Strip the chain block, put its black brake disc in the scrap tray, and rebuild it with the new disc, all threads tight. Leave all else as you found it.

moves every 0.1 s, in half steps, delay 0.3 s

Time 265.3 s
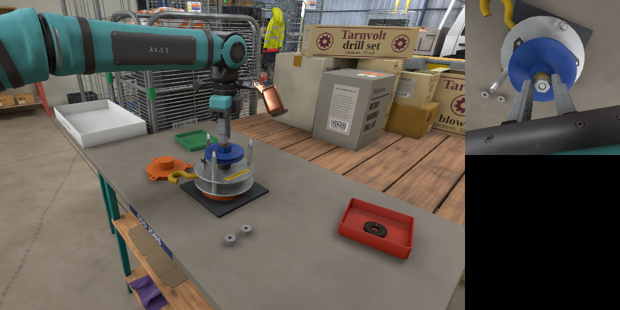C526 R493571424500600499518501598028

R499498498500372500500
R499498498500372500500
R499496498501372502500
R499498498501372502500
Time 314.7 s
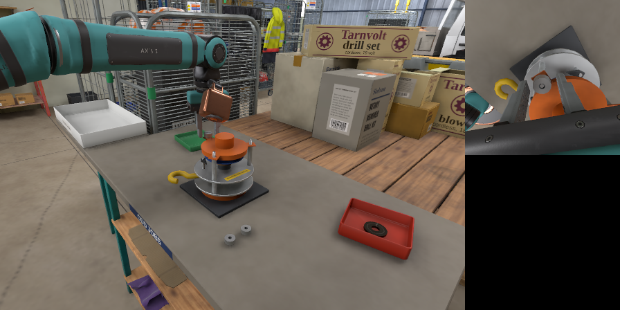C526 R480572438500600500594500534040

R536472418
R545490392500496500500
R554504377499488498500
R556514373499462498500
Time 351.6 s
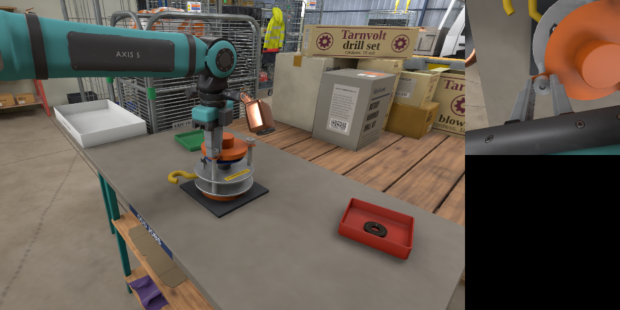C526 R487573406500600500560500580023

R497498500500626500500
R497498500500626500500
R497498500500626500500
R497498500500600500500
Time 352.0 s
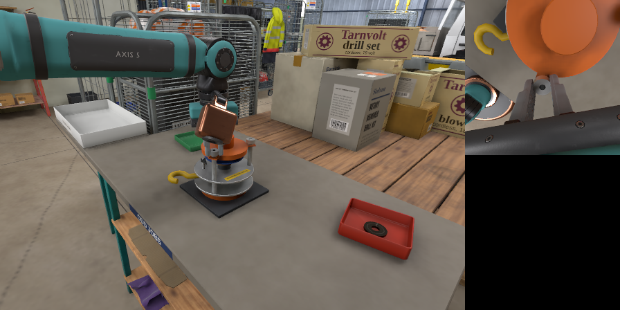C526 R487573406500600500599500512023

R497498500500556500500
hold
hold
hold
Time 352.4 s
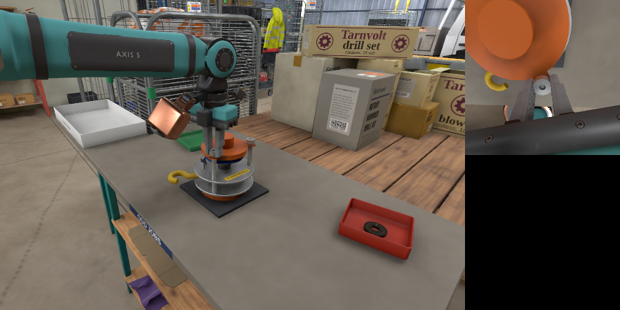C526 R486573406500600500579499439023

R497498500500492500511
R497498500500480500500
R497498500501444502500
R499498498501406502500
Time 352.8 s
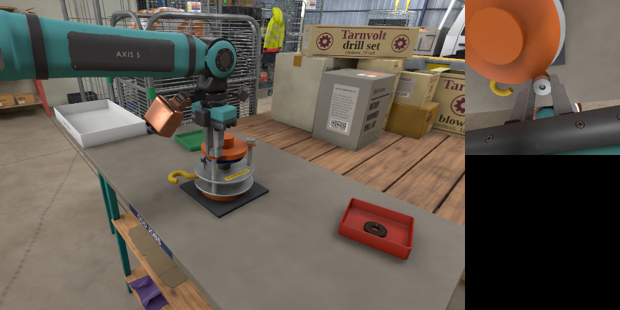C526 R486573406500600500574499433023

R499498498500380500500
R499498498500374500500
R499498498499372498500
R499498498500372500500
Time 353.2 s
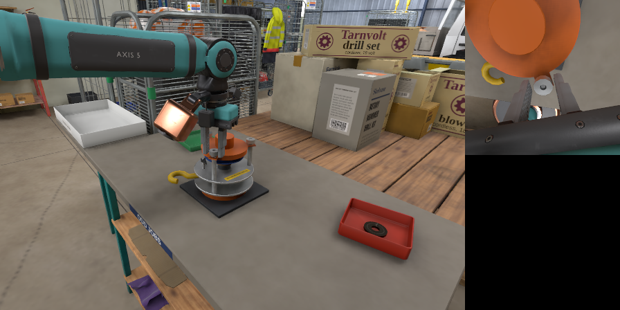C526 R486573406500600500594501467034

R499498498502372499500
R499498498502372499500
R499498498502372499500
R497498500500372500500
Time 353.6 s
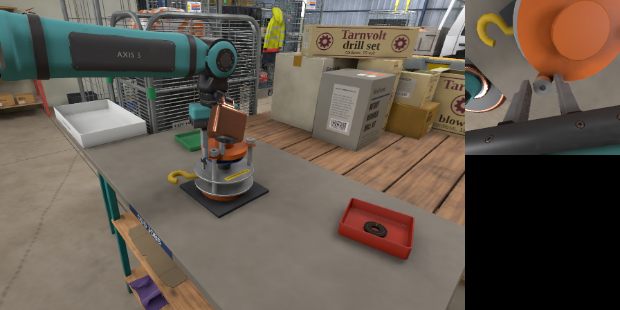C526 R486573406499600500589501546034

R497498500500372500500
R499498498502374499500
R499498498502374499500
R499498498502372499500
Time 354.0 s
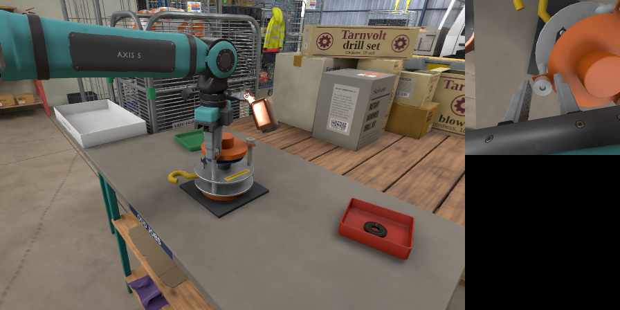C526 R486573406499600500527501596034

R499498498500372500500
R499498498500372500500
R499496498500374500500
R499496498501372502500
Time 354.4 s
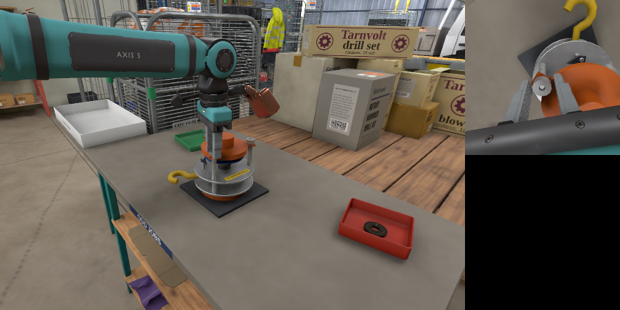C526 R486573406500600500448500585034

R499496498501382502500
R499498498501420502500
R499498498500462500479
R499498498500496500500
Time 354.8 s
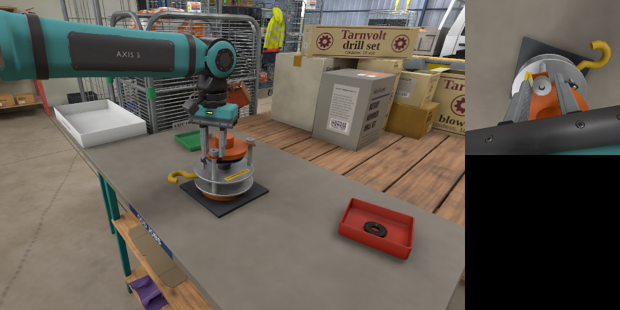C526 R486573406500600499402500521034

R497498500500520500500
R497498500500560500500
R497498500500598500500
R497498500502622499500
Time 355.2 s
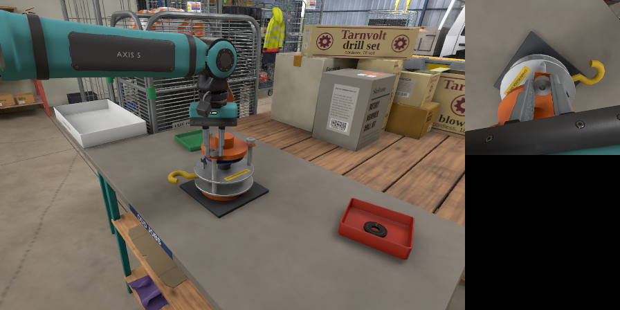C526 R487573406500600500400500497023

R497498500502630499500
R497498500500628500500
R497498500500628500500
R497498500500628500500
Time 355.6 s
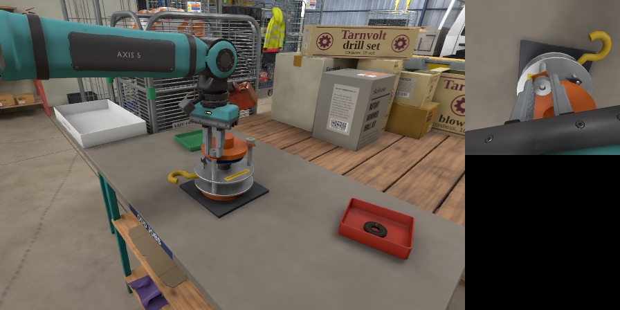C526 R487573406500600500416500554022

R497498500500628500500
R497498500500628500500
R497498500500628500500
R497498500500628500500
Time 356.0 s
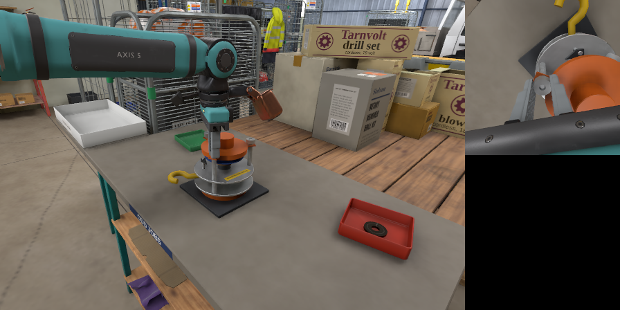C526 R487573406500600500483500598022

R497498500500628500500
R497498500500628500500
R497498500500628500500
R497498500500628500500
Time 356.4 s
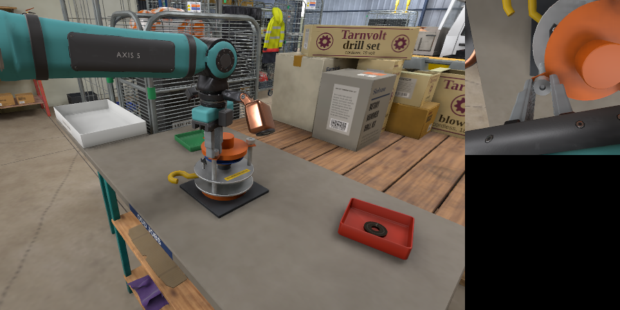C526 R487573406500600500560500580022

R497498500500628500500
R497498500500628500500
R497498500500628500500
R497498500500616500500
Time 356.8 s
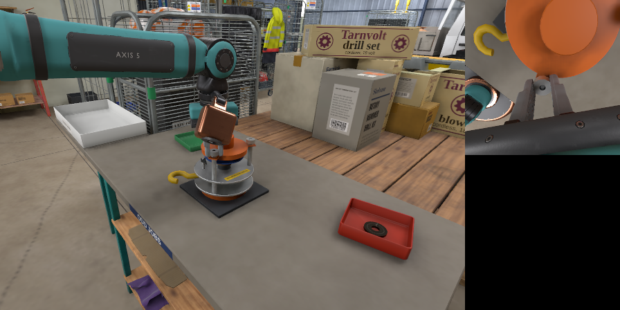C526 R487573406500600500599499511022

R497498500500574500500
R497498500501532502500
hold
hold
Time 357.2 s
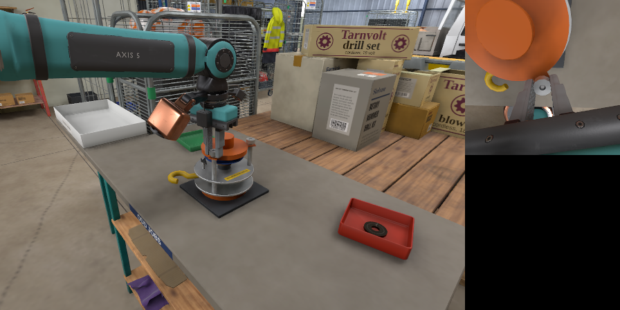C526 R487573406501600500579499438022

R497498500501494502511
R497498500501482502500
R499498498500446500500
R499498498500408500500
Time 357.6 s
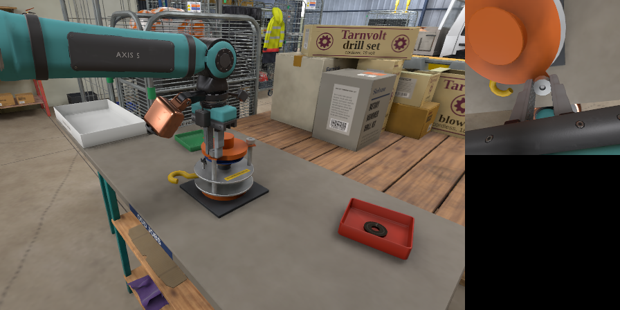C526 R487573406501600500574499433026

R499498498500380500500
R499498498500370500500
R499498498500370500500
R497498500500372500500
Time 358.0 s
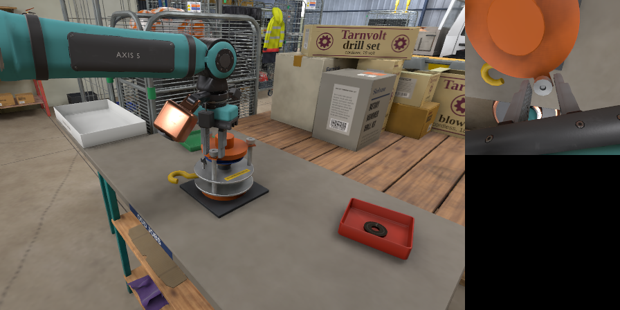C526 R486574406500600500594500466033

R497498500500374500500
R499498498502374499500
R499498498502374499500
R499498498502374499500
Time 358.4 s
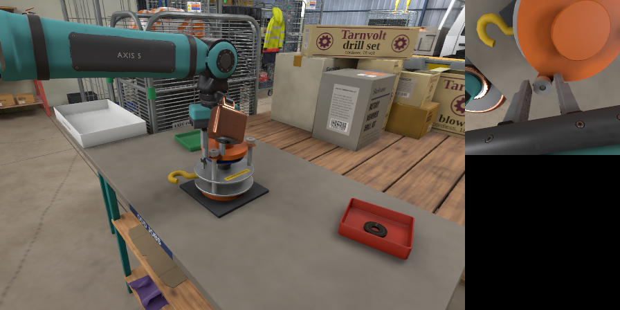C526 R486574406499600500589501546033

R497498500500374497500
R499496498502374499500
R499496498500374500500
R499496498500374500500
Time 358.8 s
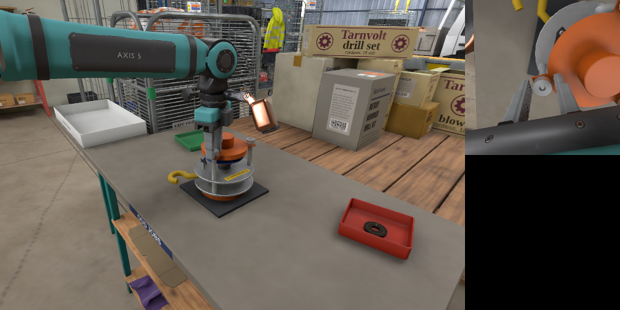C526 R486574406499600500528500596033

R499498498500374500500
R499498498502372499500
R499498498500372500500
R499498498501372502500
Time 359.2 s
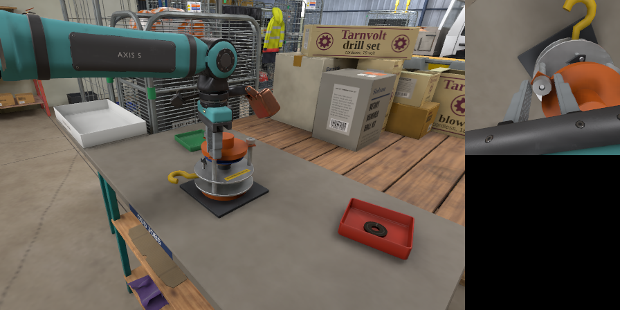C526 R486574406500600499450500586033

R499498498501374502500
R499498498501374502500
R499498498500374500500
R497498500500374500500
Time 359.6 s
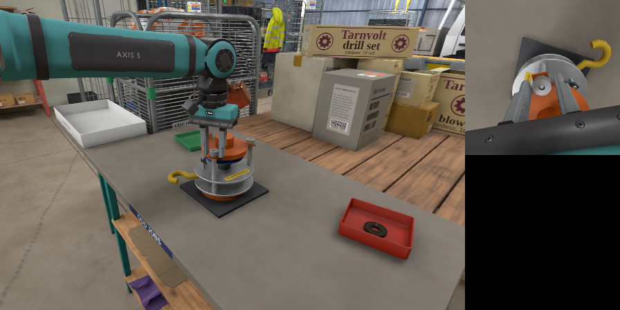C526 R486574406500600499403500523033

R499498498500384500500
R499498498500422500500
R499498498500462500479
R499498498500496500500
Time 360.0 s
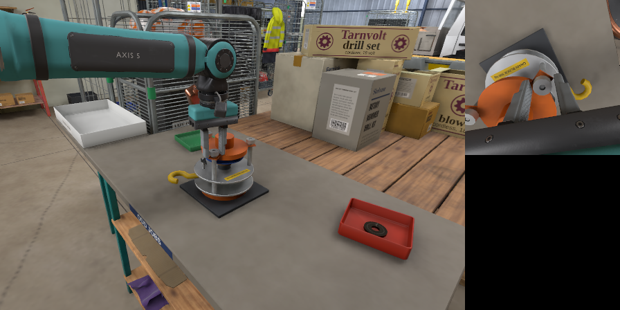C526 R486574406500600500416500445033

R497498500500520500500
R499498498501560502500
R499498498501596502500
R499498498500620500500
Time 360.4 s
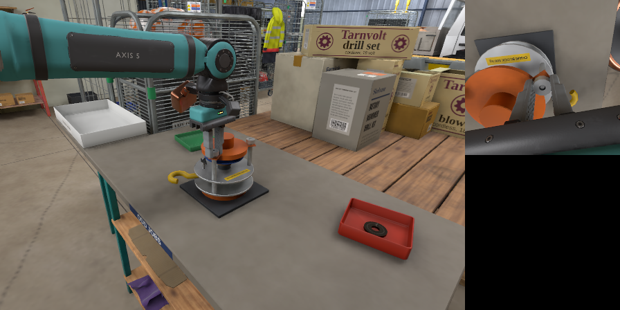C526 R486574406501600500432500427023

R499498498500626500500
R497498500500626500500
R497498500500626500500
R497498500500626500500
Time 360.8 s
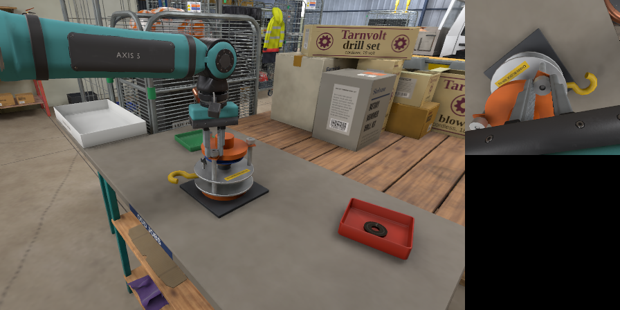C526 R487574406500600500402500479022

R497498500500626500500
R497498500500626500500
R497498500500626500500
R497498500500626500500
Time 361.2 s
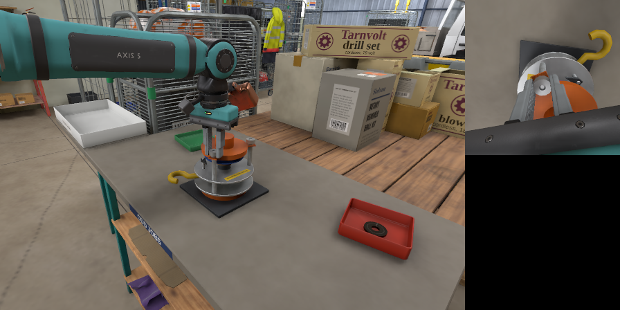C526 R487574406500600500417500556022

R497498500500626500500
R497498500500626500500
R497498500500626500500
R497498500500626500500
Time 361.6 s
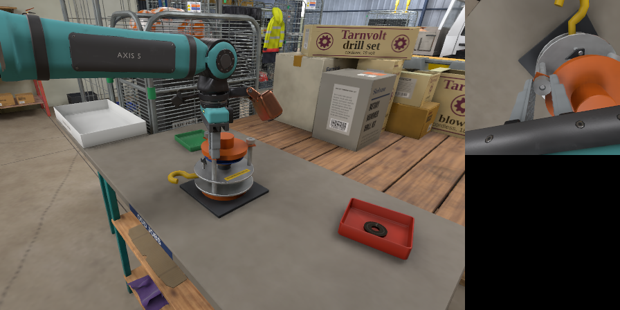C526 R487574406500600500483500598022

R497498500500626500500
R497498500500626500500
R497498500500626500500
R497498500500626500500
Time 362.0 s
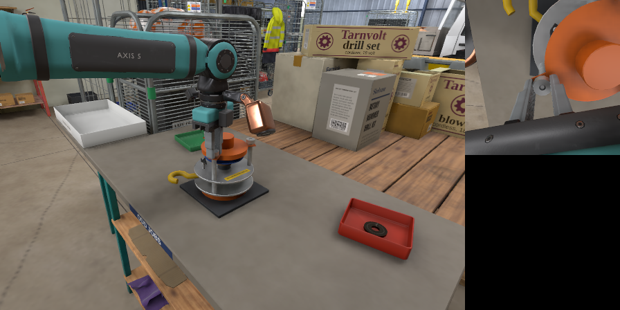C526 R487574406500600500559500581022

R497498500500626500500
R497498500500626500500
R497498500500626500500
R497498500500618500500
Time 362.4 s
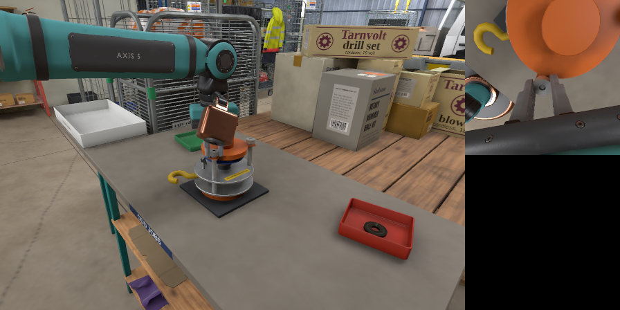C526 R487574406500600500599500513022

R497498500500582500500
hold
hold
hold
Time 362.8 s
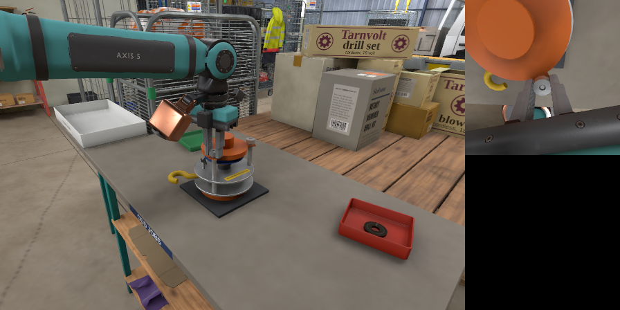C526 R486574406500600500580500440022

hold
R497498500500494500511
R497498500500482500500
R497498500500446500500
R499496498500408500500
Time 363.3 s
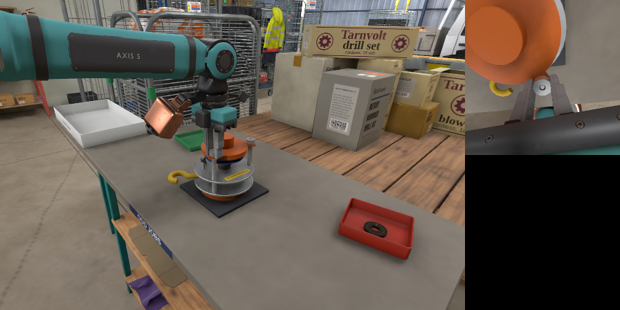C526 R486574406500600500574500433022

R499496498500380500500
R499498498500372500500
R499498498500370500500
R499498498500372500500
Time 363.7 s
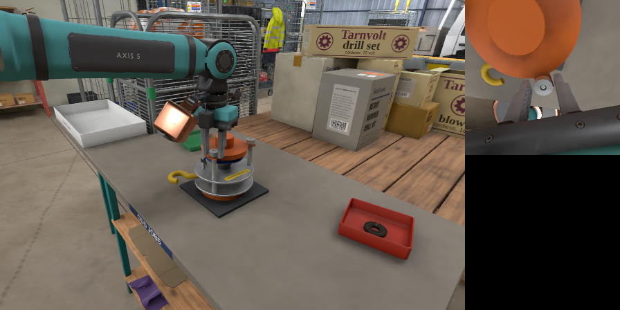C526 R486574406500600500594500467033

R499498498500374497500
R499498498500374497500
R499498498502374499500
R499498498500374500500
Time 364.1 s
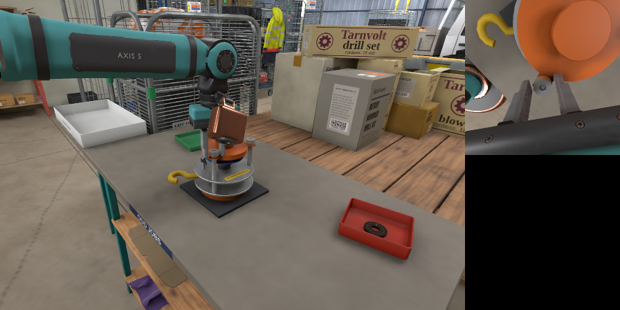C526 R486574406499600500589501546033

R500498500500374500500
R497496500500374500500
R497496500502374499500
R499498498502374499500
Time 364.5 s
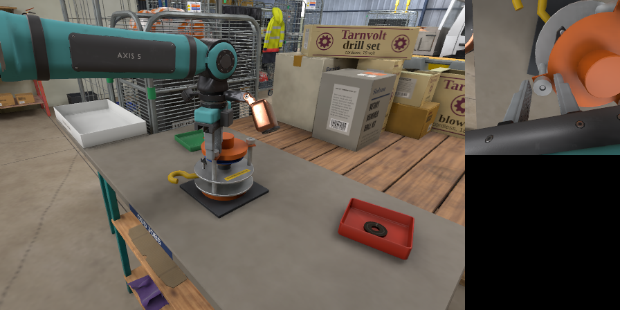C526 R486574406500600500528500596033

R499498498502374499500
R499498498500372500500
R499498498500372500500
R499498498501372502500
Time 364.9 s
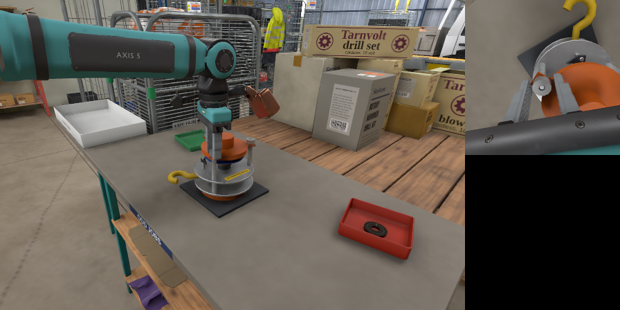C526 R486574406500600500450500586033

R499498498501374502500
R499498498500374500500
R499498498500374500500
R499498498500374500500
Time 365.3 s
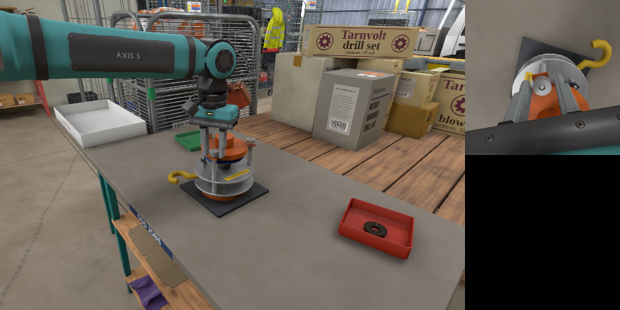C526 R486574406500600500403500523033

R499498498498384501500
R499496498498420501500
R497496500500462500480
R499498498501496502500
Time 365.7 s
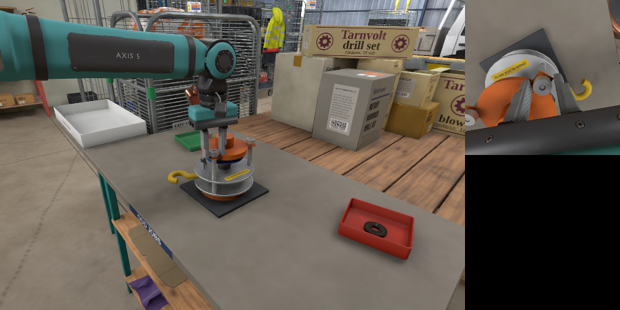C526 R487574406501600500416501446033

R499498498500520500500
R499498498500560500500
R499498498500598500500
R499498498500620500500
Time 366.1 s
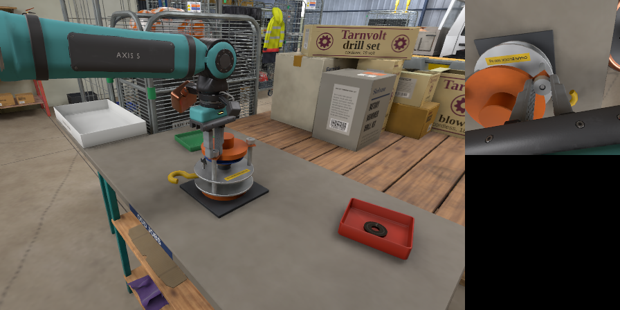C526 R486574406500600500432500427023

R499498498500626500500
R499498498500626500500
R497498500500626500500
R497498500500626500500
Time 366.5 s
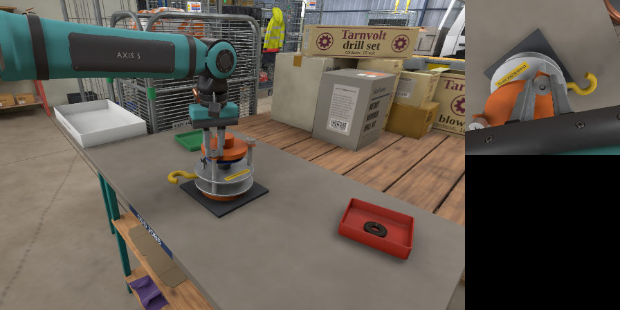C526 R486574406500600500402500478022

R497498500500626500500
R497498500500626500500
R497498500500626500500
R497498500500626500500
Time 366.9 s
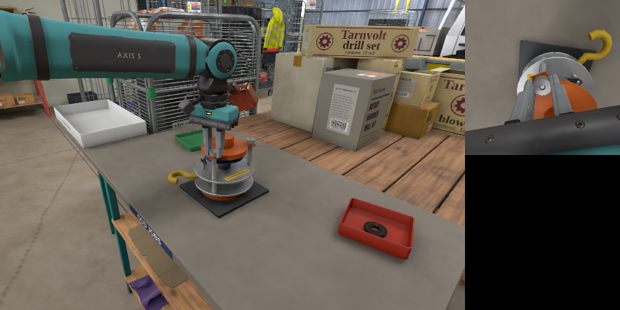C526 R487574406500600500417500556022

R497498500500626500500
R497498500500626500500
R497498500500626500500
R497498500500626500500
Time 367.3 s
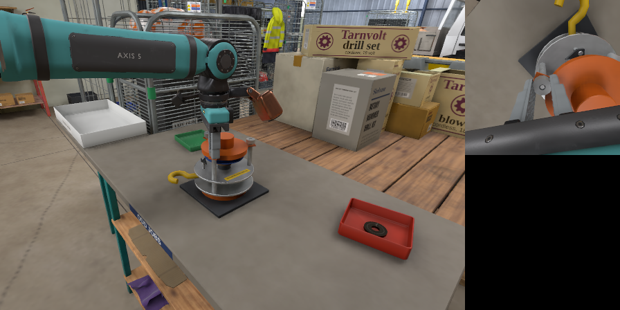C526 R487574406500600500483500598022

R497498500500626500500
R497498500500626500500
R497498500500626500500
R497498500500614500500
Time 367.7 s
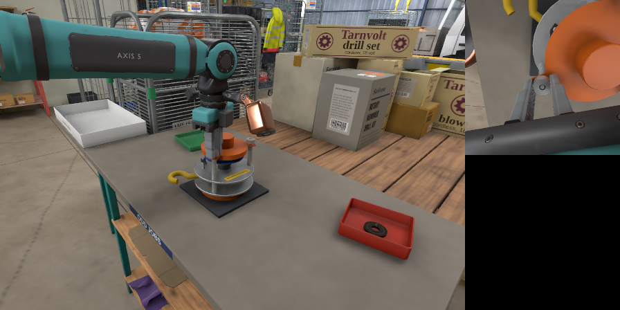C526 R487574406500600500559500581022

R497498500500574500500
R497498500500536500500
hold
hold
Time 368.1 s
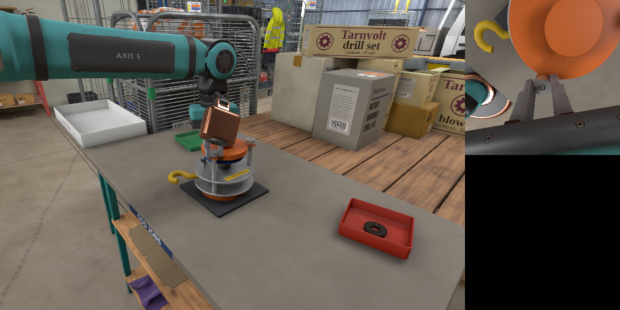C526 R487574406500600500598500520023

hold
R497498500500506500518
hold
hold
R499498498
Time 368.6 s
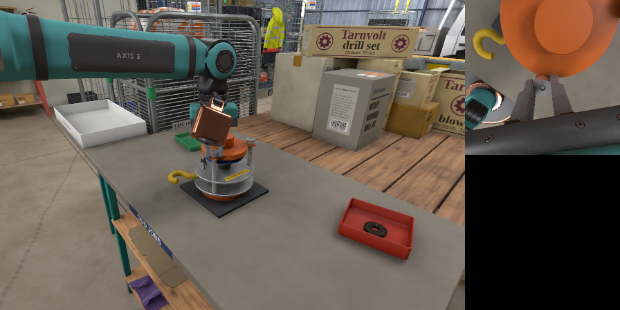C526 R487574406500600500599500514023

R499490498
R499468498
R497440497
R495416497
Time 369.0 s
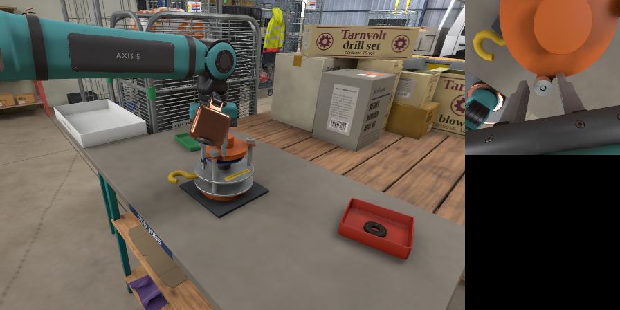C526 R486574406500600500599500512041

R489400491500500500540
R482388484500500500540
R476388478500500500540
R478404480500500500540
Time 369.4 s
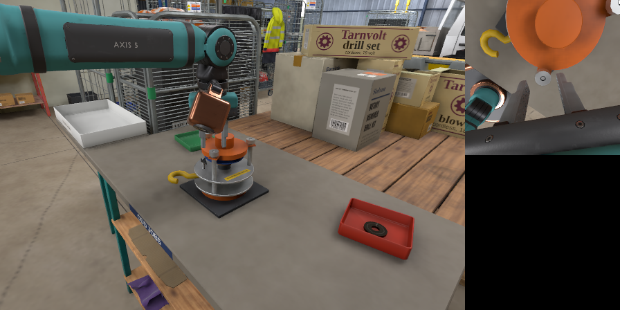C526 R486565406500600500599500511041

R482432484500500500528
R491464492
R495486497
hold
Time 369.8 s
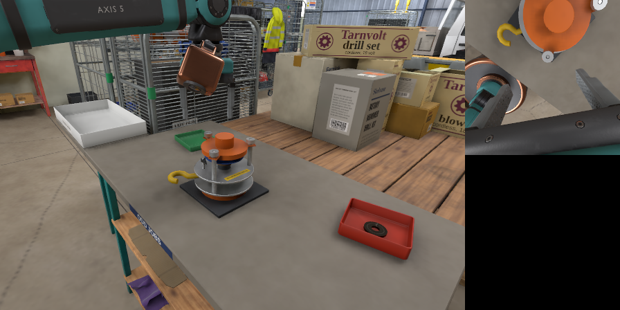C526 R483546403500600500599500511104

hold
hold
hold
hold
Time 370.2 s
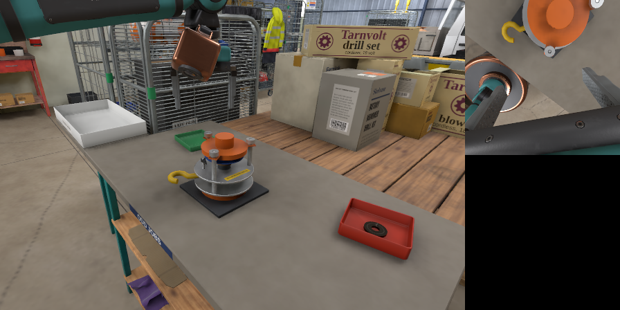C526 R482542402500600500599500511110

hold
hold
hold
hold
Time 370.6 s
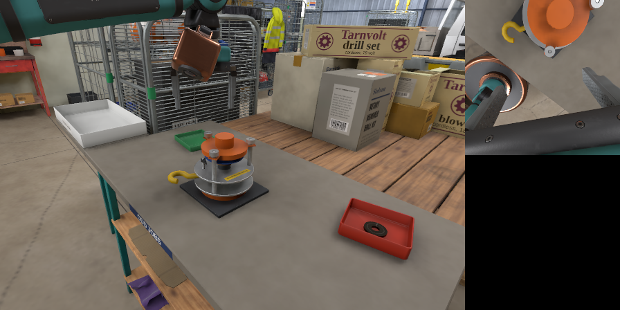C526 R482542402500600500599500511110

hold
hold
hold
hold
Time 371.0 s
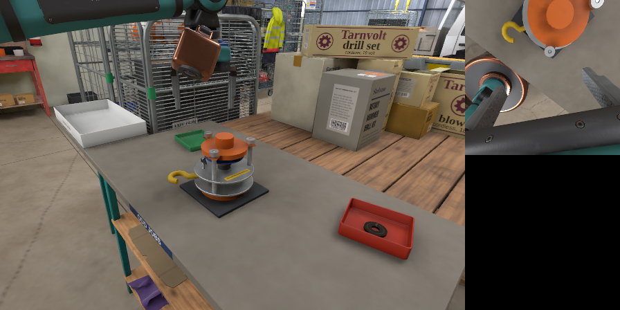C526 R482542402500600500599500511110

done
